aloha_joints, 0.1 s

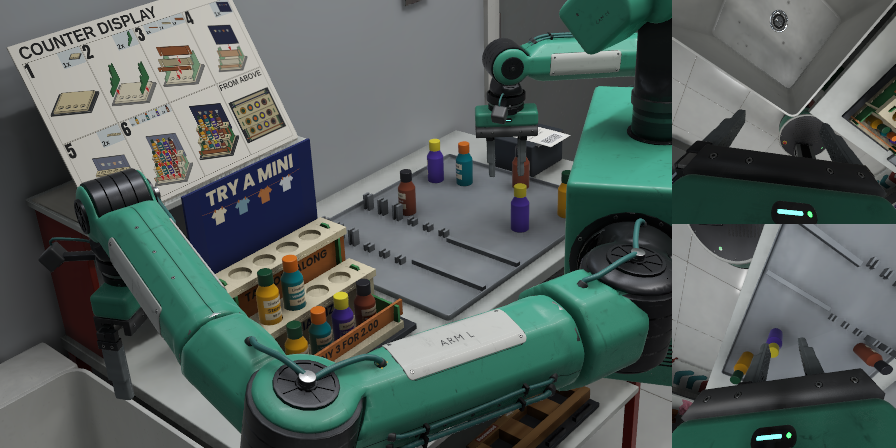R joints 98 105 -94 131 92 -94 -76, 330 -493 149, -1 1 -100, 97 23 0, 41. L joints 98 53 -84 92 -84 103 -140, 616 343 259, 0 0 -100, 0 -100 0, 110. Torso joints 635. Base. Camera 36 1181 939, 32 -83 -46, -94 -32 -8
[1.719, 0.926, -1.461, 1.600, -1.474, 1.795, -2.451, 1.00, 1.714, 1.826, -1.645, 2.289, 1.598, -1.641, -1.333, 0.38, 0.635, 0.000, 0.000, 0.000]

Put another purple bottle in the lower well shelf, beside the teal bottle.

[1.721, 0.923, -1.461, 1.596, -1.473, 1.798, -2.452, 1.00, 1.694, 1.913, -1.652, 2.263, 1.562, -1.625, -1.491, 0.38, 0.633, 0.000, 0.000, 0.000]
